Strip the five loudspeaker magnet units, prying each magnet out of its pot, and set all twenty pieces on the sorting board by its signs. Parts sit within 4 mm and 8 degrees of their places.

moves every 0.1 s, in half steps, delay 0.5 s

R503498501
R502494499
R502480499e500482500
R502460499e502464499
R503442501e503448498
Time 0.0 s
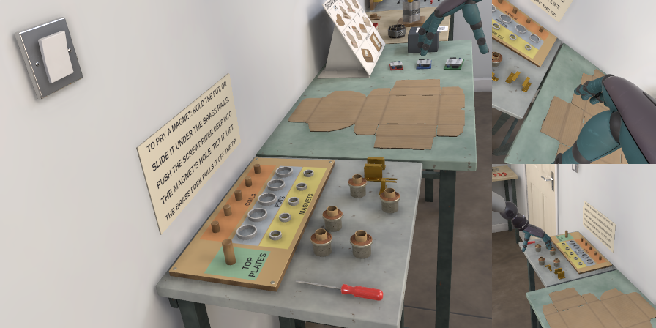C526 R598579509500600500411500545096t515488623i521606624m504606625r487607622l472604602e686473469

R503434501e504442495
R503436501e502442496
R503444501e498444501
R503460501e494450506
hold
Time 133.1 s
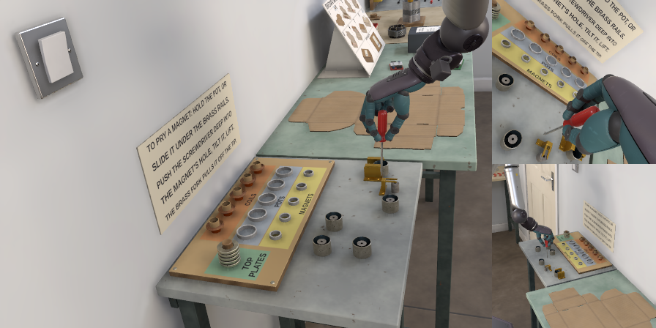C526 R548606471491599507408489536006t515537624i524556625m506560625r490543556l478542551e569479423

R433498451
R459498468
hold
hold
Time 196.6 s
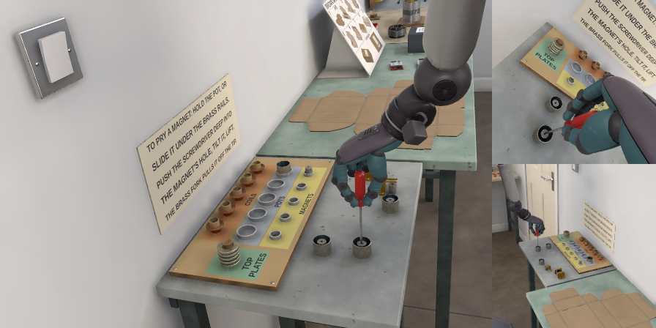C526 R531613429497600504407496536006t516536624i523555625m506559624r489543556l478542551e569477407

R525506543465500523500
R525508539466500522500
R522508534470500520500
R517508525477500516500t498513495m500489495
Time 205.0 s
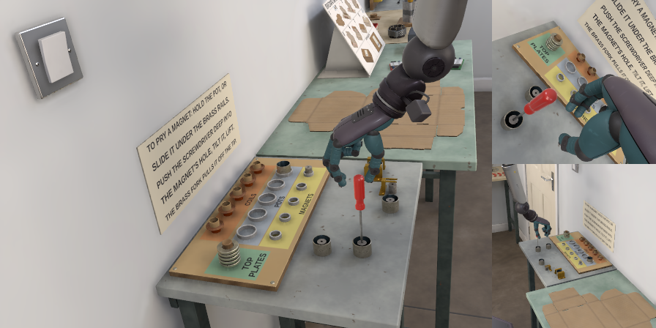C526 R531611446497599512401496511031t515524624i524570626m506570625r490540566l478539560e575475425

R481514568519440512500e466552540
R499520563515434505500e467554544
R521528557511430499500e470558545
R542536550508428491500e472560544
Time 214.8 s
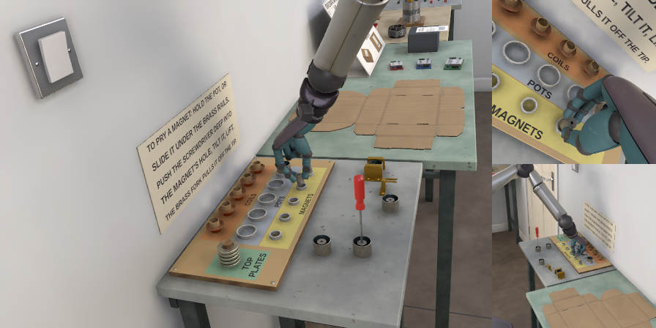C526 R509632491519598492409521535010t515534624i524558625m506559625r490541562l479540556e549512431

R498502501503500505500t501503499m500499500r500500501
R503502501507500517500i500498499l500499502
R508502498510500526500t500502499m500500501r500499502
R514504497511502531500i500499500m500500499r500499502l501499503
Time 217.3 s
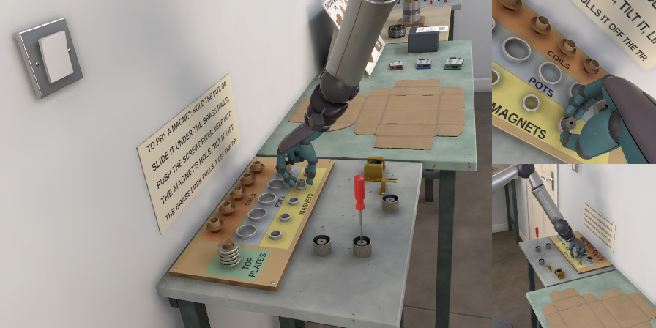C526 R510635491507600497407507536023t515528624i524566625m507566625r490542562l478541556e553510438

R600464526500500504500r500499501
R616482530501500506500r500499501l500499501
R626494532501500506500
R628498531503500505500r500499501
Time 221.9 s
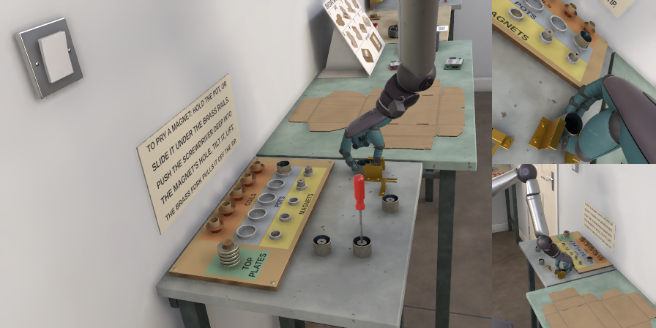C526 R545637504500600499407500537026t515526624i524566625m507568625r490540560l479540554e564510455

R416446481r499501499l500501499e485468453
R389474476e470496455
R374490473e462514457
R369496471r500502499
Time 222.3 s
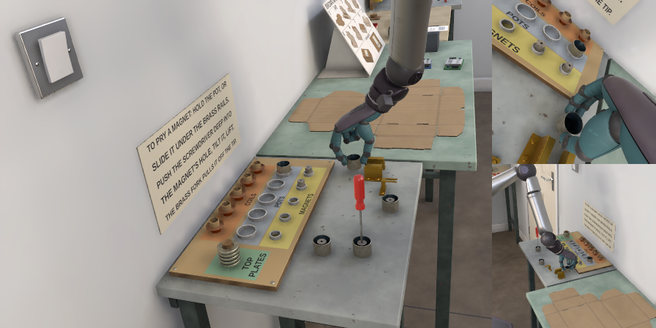C526 R541631505500600500407500537026t515526624i524566625m507568625r491540558l479541552e564505452

R369498471
R371500472
R375500475
R396512479
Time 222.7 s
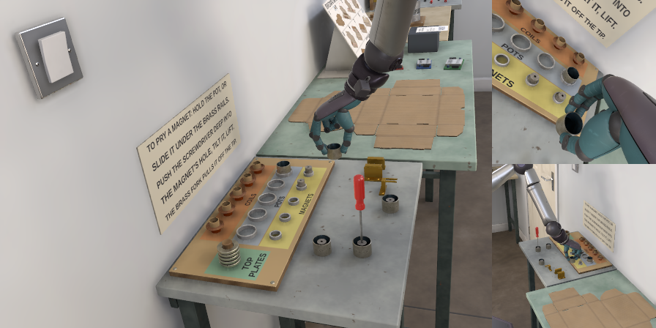C526 R526624502500600499407500536026t515526624i524566625m507568625r490541557l478542551e561501445

R431532484
R467540491
hold
hold
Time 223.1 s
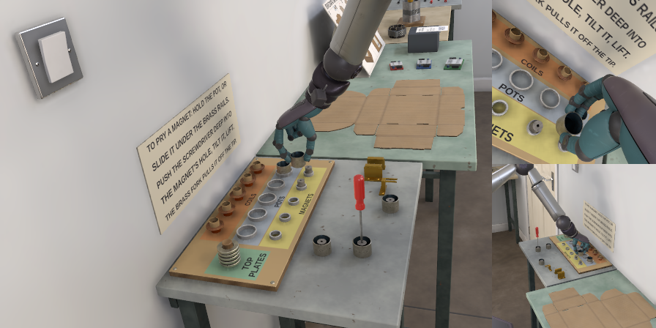C526 R505624498500600499407501536026t515526624i524566625m507568625r490543556l478542551e556506440

hold
hold
R502502499497498495500
R499502498496500489500
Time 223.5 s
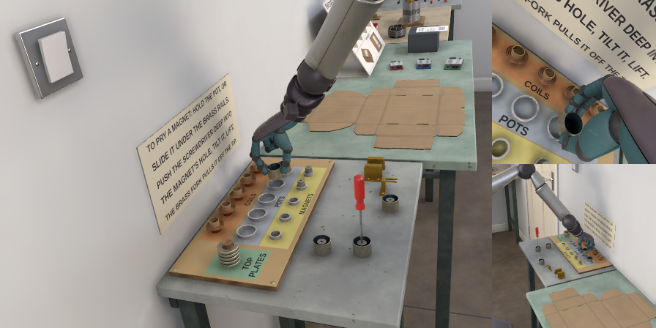C526 R496629496501600499407501536026t515526624i524566625m507568625r490543556l478542551e553511439

R499502498492498482500
R496502498492500477500
R499502498492500477500
R501504497494500481500
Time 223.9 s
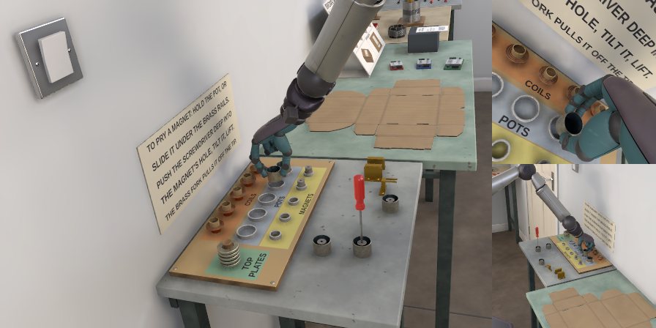C526 R496630496500600499407501536026t515526624i524566625m507568625r490543556l478542551e552512439

R502504499
R502506499
R498504501
R495504503501500502500
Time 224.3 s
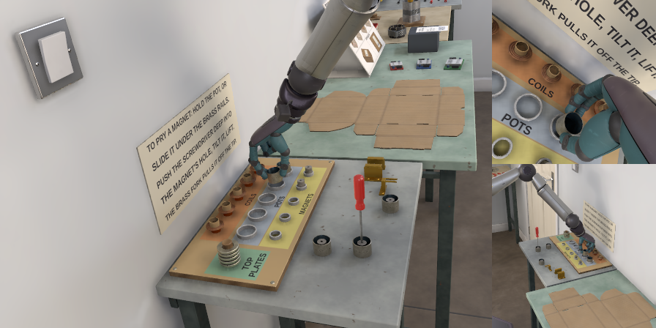C526 R495631496511599495407513535026t515526624i524566625m507568625r490543556l478542551e549517435

R497504502503500510500
R503504501506500519500
R511506499509500525500
R511506496509500525500e537464553
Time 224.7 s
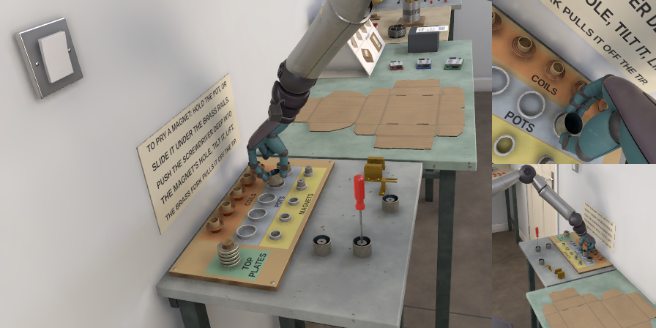C526 R495632495516598493408518535026t515526624i524566625m507568625r490543556l478542551e547520433

R511506496508502518500e530476545
R510506497e521488532
R508504498e509496516
Re504500507
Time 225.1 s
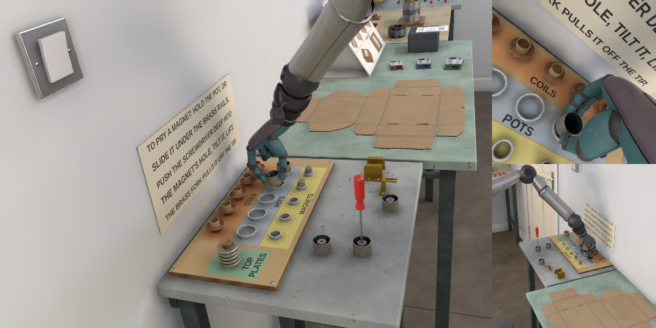C526 R495633496509600496407510536026t515526624i523566625m507568625r490543556l478542551e549517437

hold
hold
hold
hold
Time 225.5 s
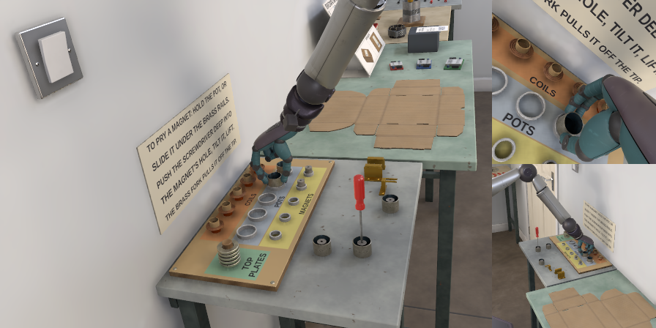C526 R496634495501600499407501536026t515526624i523566625m507568625r490543556l478542551e553514442

Rt500505499i500497499m500498499
Rt500499500i500499500m500499500
Rt500498500i500502500m500502500
Rt500496500i500504500m500504500
Rt500494500i500509500m500507500r500499502l500499501
Rm500506500r500497503l501497503
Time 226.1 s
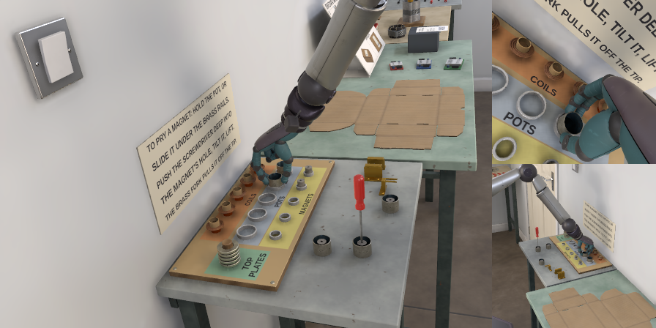C526 R496634495501600499407501537026t514526624i524566625m507568625r490543556l478542551e554514443

Rt501497500i500505500m500503500r500498506l500498505
Ri500501500r500499504
R502484499r500500503l500500503
R502456499r500500502
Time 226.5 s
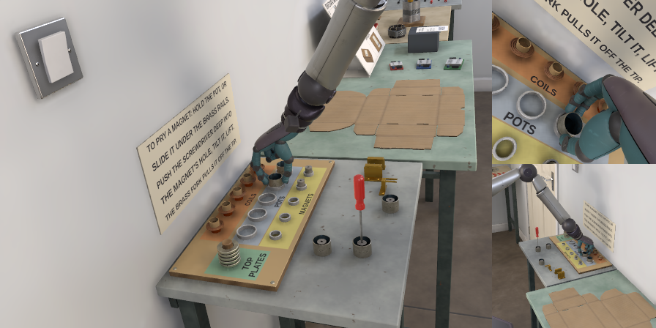C526 R496634495501600499407501537032t514523624i524569625m507571625r490543556l478542551e554514443

R515438482501500502500t500499500i500501499m500501500r500500502l501500502
R536438454500500504500i500501499r500500502
R559454422501500506500t500499500i500501500r500500502l500500502e519424457
R572470401502498508500r500500502l500500502e507434436
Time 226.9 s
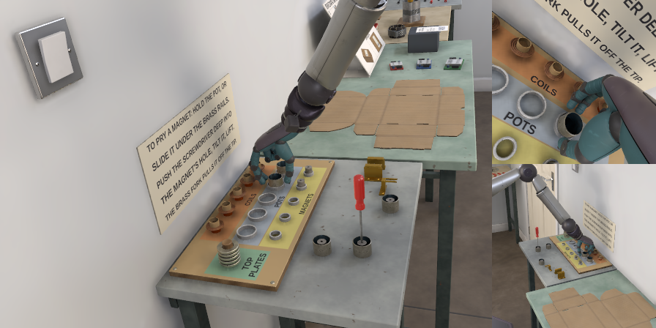C526 R496634495501600499407501537041t515519624i524575626m507575625r490540561l478539556e554513443

R579480393502498508500r500500502e495448415
R581484392504500507500
R582486393504500507500
R582486393504502507500
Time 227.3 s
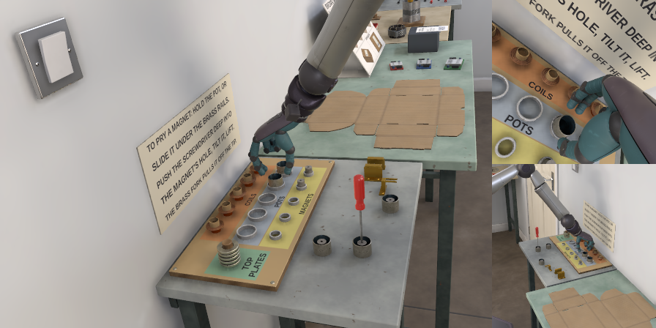C526 R498626492499600500407500537043t515518624i524576625m507576625r490540564l479539558e557503439

R580486394502500508500
R580486394501500506500e500480415
R580486394501500506500e501484417
R580488394503500505500
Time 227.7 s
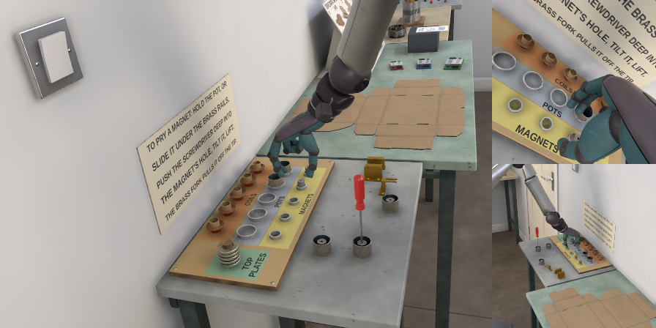C526 R509623477496600501407495536043t515518624i524576625m507576625r490540566l478539560e556497428

R573488406503500505500
R560490424503500505500
R542494448
R525496472
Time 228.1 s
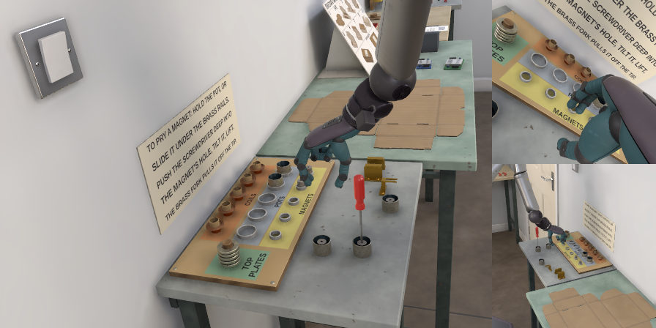C526 R521620460491600503407491536043t515518624i524576625m507576625r490540566l478539560e556492414

hold
hold
hold
hold
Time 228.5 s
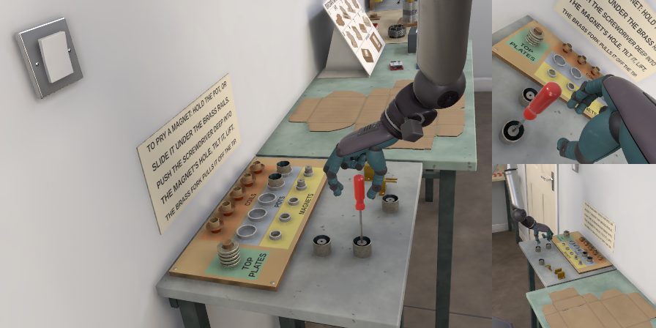C526 R534618443488599505408487536043t515518624i524576625m507576625r490540566l478539560e556490400

R495502480t500503500i500498500m500499500
R488504459503500501500t500508499i499496499m500497499r500500498l501500498
R482506441t500504500i500495500m500496500r499500500l501500500
R483508438504500500500t500503500i500495500m500496500r500500501
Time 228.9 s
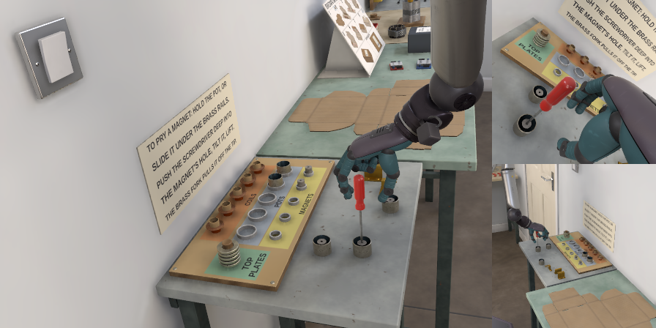C526 R536618440488599505408487536043t515518624i524576625m507576625r490540566l478539560e556490399

R489516456503500501500t500501501m500497501r500500501l500500501
R495522475t500501500i500499500m499500500
R500518491t501511498i499495499m499495499r500500498l500500498
R502510499t500503500i500498500m500498500r500500499l500500499
Rt501509498i500495499m500495499r500500498l500500498
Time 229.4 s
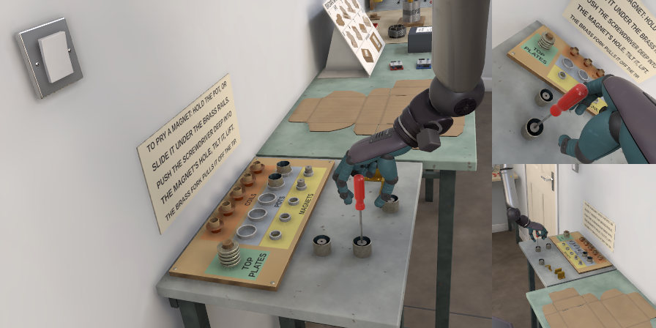C526 R534619436487599506408486536035t515523624i523573625m507574624r490540565l479539559e557490395

Rt500498501i500501501m500500501r500500501l500500501
R503504501t500506498i500497499m500497499r500500499l501500500
Rt499499502i500497501m500497501r500500502l500500502
Rt499501501l500500501
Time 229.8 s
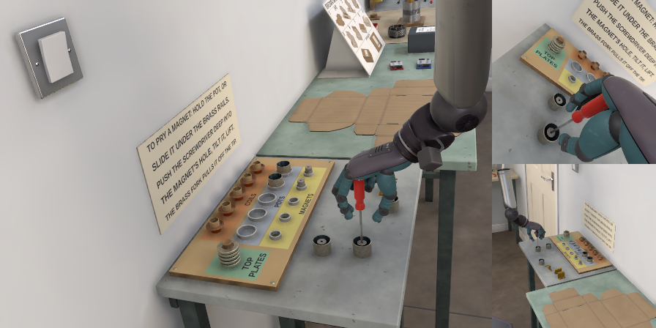C526 R532621430487599507408485536025t516528623i523568625m506570624r490540565l479539559e556493389

Ri500497501m500497501
Rt500504500i500495500m500495500
Ri500494500m500495500
Rt500504500i500494500m500495500
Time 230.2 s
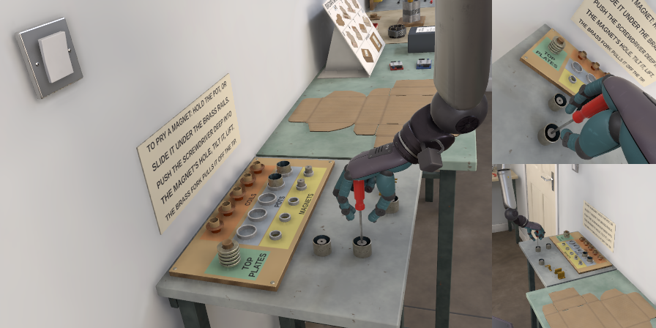C526 R532621430487599507408485536018t516532623i523565625m506566624r490540565l479539559e556493389

Rt500504500i500494500m500495500
Rt500504500i500494500m500495500
Rt500504500i500497500m500495500
Rt500504500i500499499m500495500
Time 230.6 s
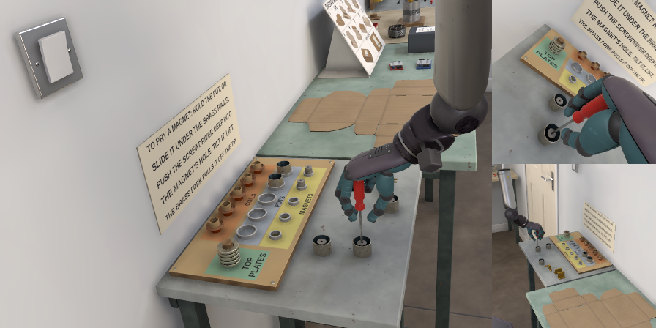C526 R532621430487599507408485536011t515534624i524560626m506561625r490540566l478539560e556493389

Rt500504500m500495500
Ri499498499m500498500
Rt501508497i499493498m500497497r500500498l501500499
Rt502516493i498488496m500493495r500500497l501500497
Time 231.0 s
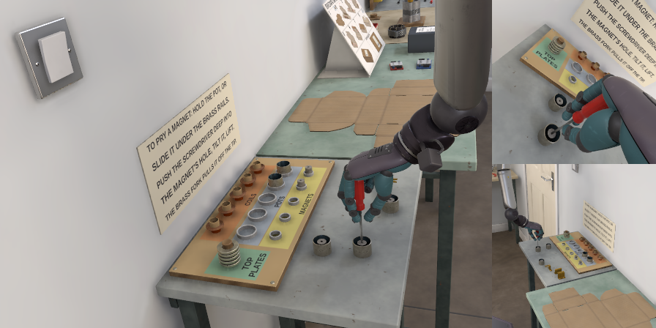C526 R532621430487599507408485536002t515538624i524555627m506555625r490540566l478539560e556493389

Rt502521490i497486495m499491494
Rm499493496r500500497l501500497
Ri496488495r500500497l501500497
R504508502497500499500m500494498
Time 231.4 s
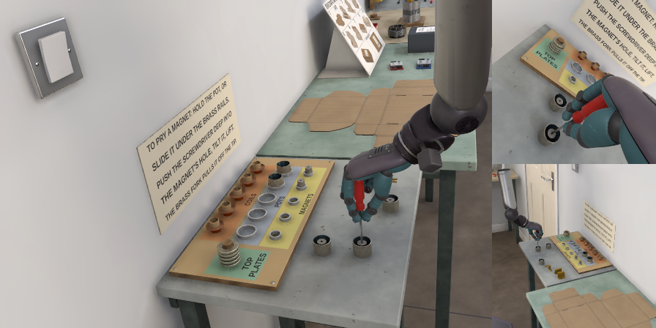C526 R532621430487599507408485536000t516542624i524554626m506551625r490540566l479539560e556493389

R505516504494500497500m500495498r500500497l500500498
R505522504491506496500i496488495r500500497l500500498
R505528501493520495500
R506530499495534496500m500493496r500501498l500501498e493526463
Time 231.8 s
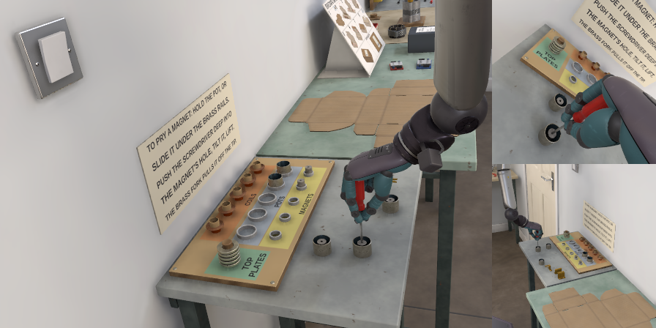C526 R532622429487599507408485535000t516544623i525552625m505549623r490540562l479539556e556493389

R505530497498544497500
R505530497498548497500
R505530497498550497500r499501499l500501499
R506530499493542500500
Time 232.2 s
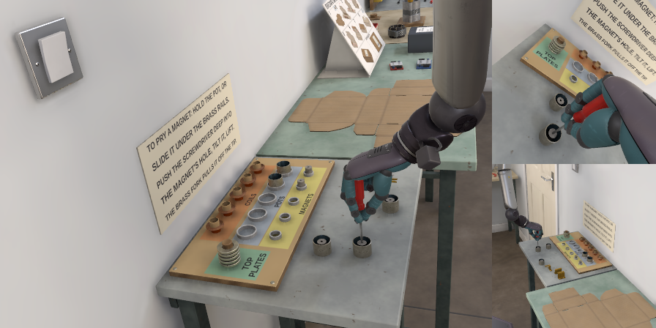C526 R532622430487599504408486537000t515544623i524551625m506549623r491540559l479539553e555493391

R511530503482526505500
R511530507480514509500r500501499l500501499
R511530507480504509500
R504530500493502500500
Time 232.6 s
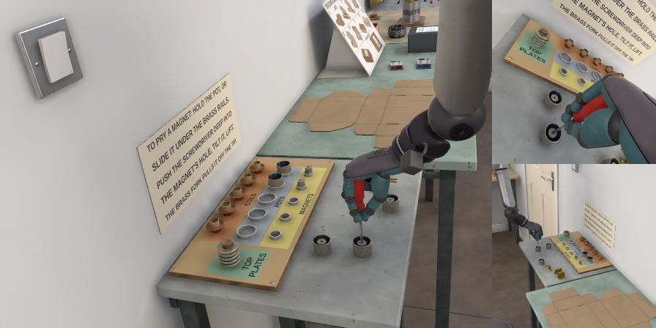C526 R532622430488599507421486560000t515544623i524551625m507549623r490541558l479540552e558493381

R500530491506502487500
R493532483519502477500
R494532481525502474500
R495532482523500475500
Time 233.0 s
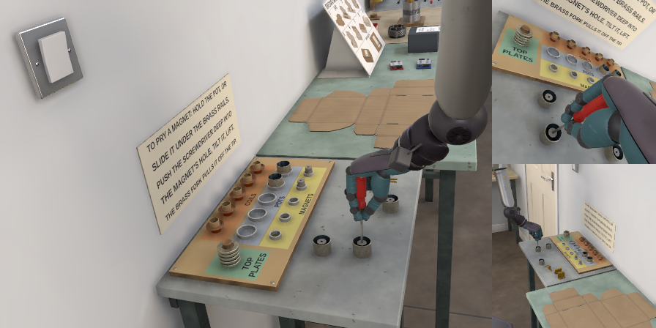C526 R533622431483599501429487569000t515544623i524551625m507549623r490542556l478542551e557493385

R498532488515500482500
R505532497502500492500
R513534506488500502500
R515532510480500509500
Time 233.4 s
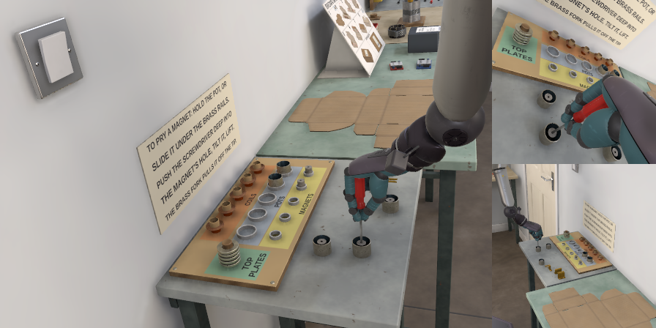C526 R531622430489599509429486569000t515544623i524551625m507550623r490542556l478542551e559494375

hold
hold
R506532499
hold
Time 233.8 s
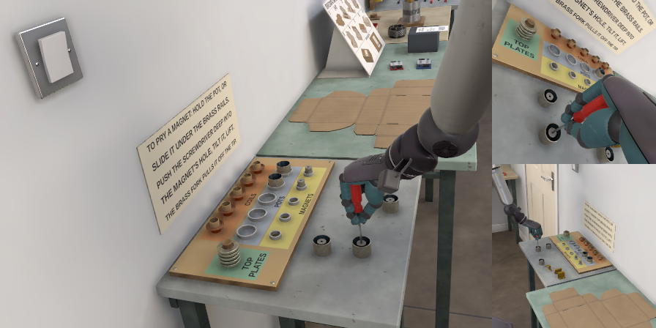C526 R531622429493599514428485568000t515544623i524551625m507550623r490542556l478542551e561496369

hold
R502514499
R500496500
R498470501
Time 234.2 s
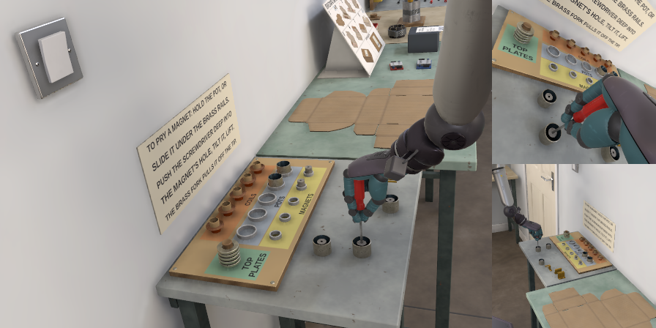C526 R532622430488599508429486568000t515544623i524551625m507550623r490542556l478542551e559494377

R502444508
R516432537497496499500t502516493i496489496m498494497r500501499
R537440569498490501500t501512495i497491497m498495498
R554464598500484500500t502515494i497489496e503460627
R562484612500482500500t502517493i497487495m499493497e492482643
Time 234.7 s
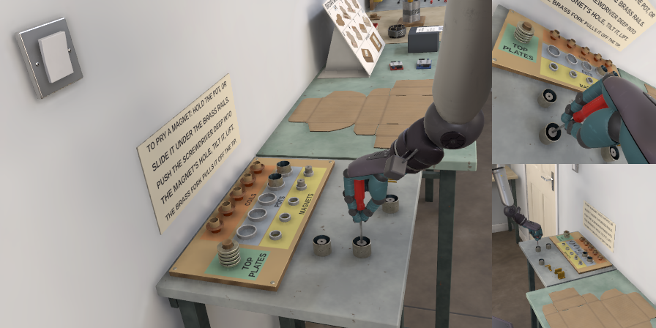C526 R532622430489599508428487568000t515544623i524551625m507550623r490542556l478542551e560493377

R566496616500480500500t503520491i496487494m500492496e489498647
R567500618498480501500e497504652
R567500618498480501500
R567500618499478503500
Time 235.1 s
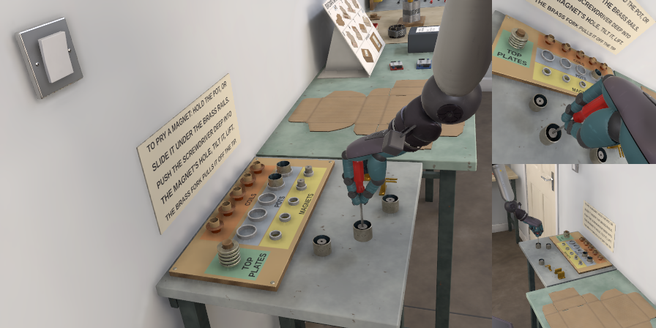C526 R534612436490599507426488566000t515544623i524552626m506550624r490543556l478542551e565482389

R568500620501478502500
R568500620500478500500e527520623
R568500620500480500500e529524612
R568500620500480500500e530528605
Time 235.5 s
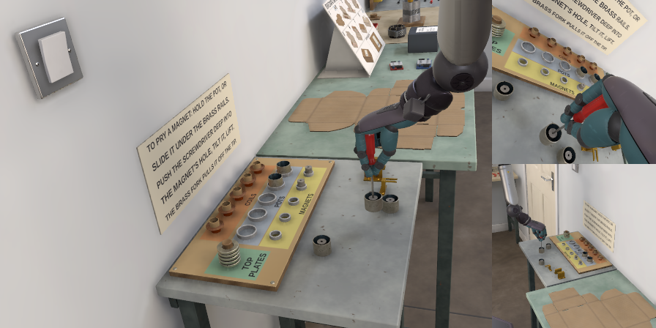C526 R544611454489599506419488558000t515544623i525550625m507549624r490543556l478542550e564481413

R567502618500480500500e530534600
R562508609500480500500e526542594
R546532580500486500500
R527554547
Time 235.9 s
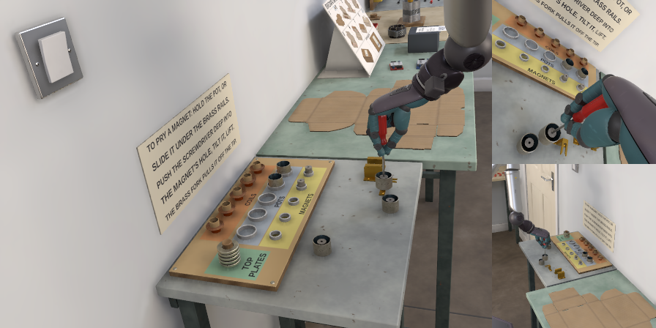C526 R554611474488599505413487548000t515544623i525550625m507550624r490543556l478542550e568484433

R506560519
R497552506
R497532502
hold
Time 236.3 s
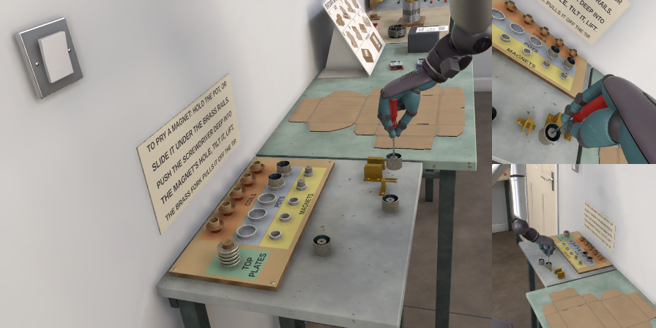C526 R563612490488599503409487540000t515544623i525550625m507550624r490543556l478542550e572488445

hold
hold
R492502502
R485500506
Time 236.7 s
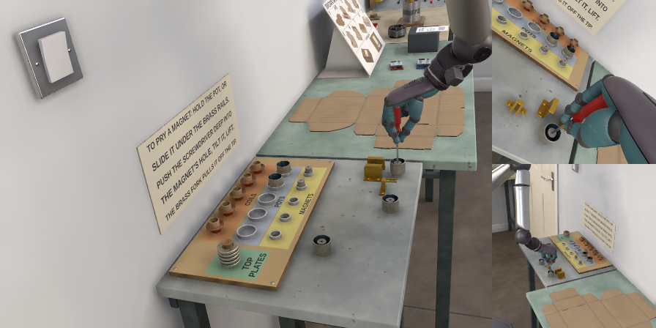C526 R565621496488599503408488536000t515544623i525550625m507550624r490543556l478542550e571498455

R474500510
R466500513
R460500514
R458500515
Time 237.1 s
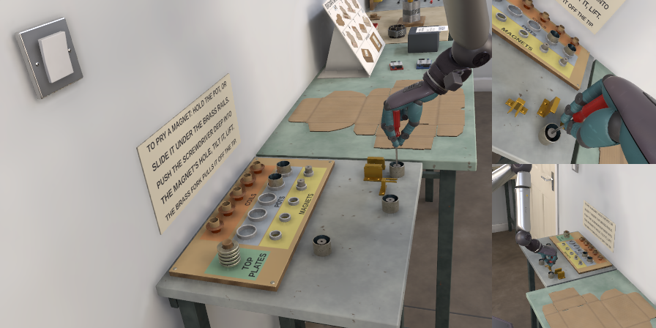C526 R565622497487599503408487536000t515544623i525550625m507549624r490543556l478542550e571498455

R458500515
R461500513
R471500510
hold
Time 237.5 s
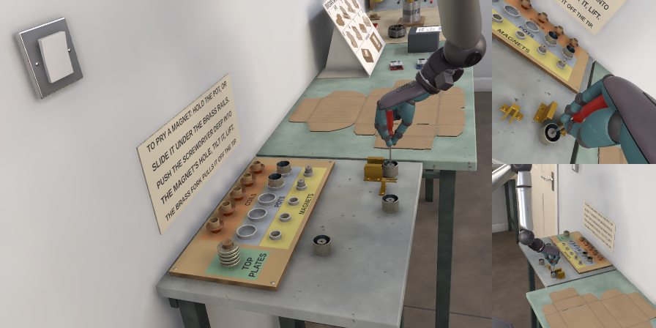C526 R561622498488599503408488536000t515544623i525550625m507549624r490543556l478542550e570498454

hold
hold
Rt502521490i496489496m498491495
hold
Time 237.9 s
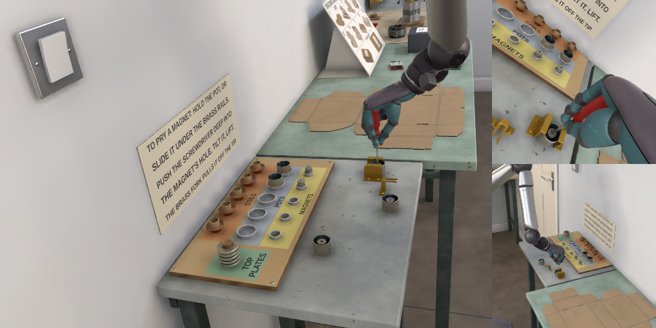C526 R554621501488599503408488536000t515544623i525550625m507549624r490543556l478542550e568499452

R501506497
R505516497499500498500
R507524496
R507530496
R508534498493500500500
R511536503485500502500
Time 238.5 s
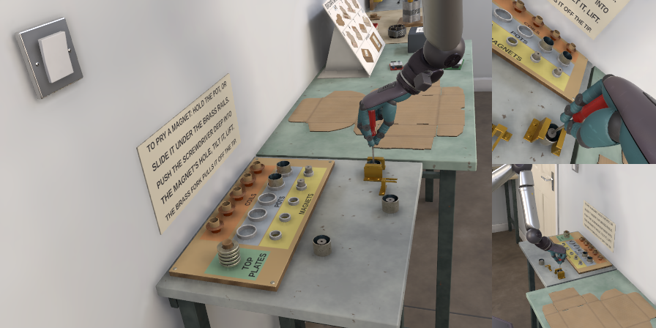C526 R553621501488599503408488536000t515544623i526551626m507549624r490543556l478542550e568499452

R512536505478500506500
R510538506475500505500
R511538503480500502500
hold
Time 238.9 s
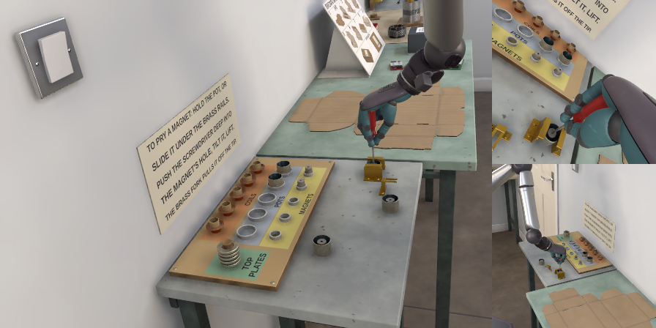C526 R553622501487599503408487536000t515544623i526551626m507549623r490543556l478542550e568499453

R505534493496498498500
R503534485507500492500
R500534479516500488500e468514477
R498534476526500485500
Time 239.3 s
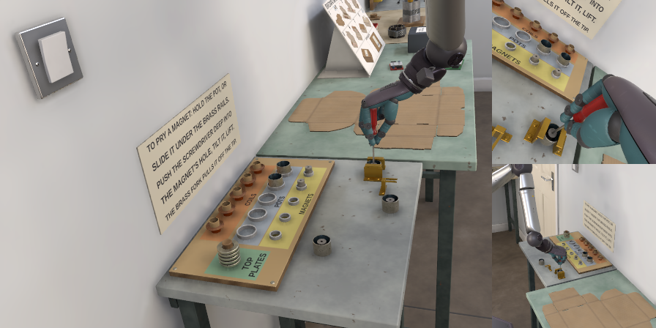C526 R554622503483598493408487538000t515544623i526551626m507549623r490543556l478542550e571501458

R498534476530500483500
R498536476530500483500
R501534481525500483500
R502536487518500487500
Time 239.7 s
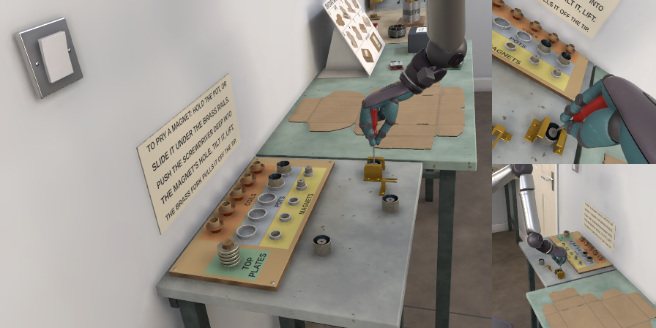C526 R554622502484599497408486537000t515544623i526551626m507549623r490543556l478542550e570501457

R504534495507500492500
R508534502495500496500
R509534508484500500500
R512534514477500504500
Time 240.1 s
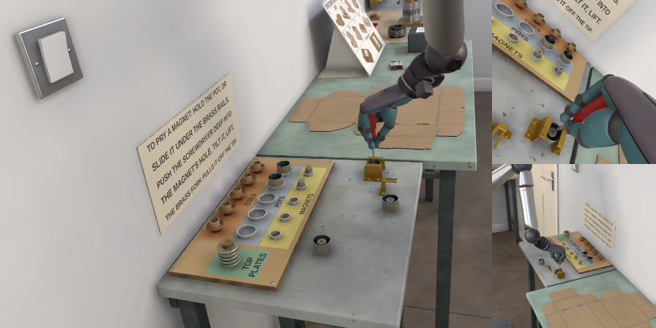C526 R553622500490599512408486535000t516544623i526551626m507549623r490543555l478542550e565499449

R513534511477500504500
hold
hold
hold
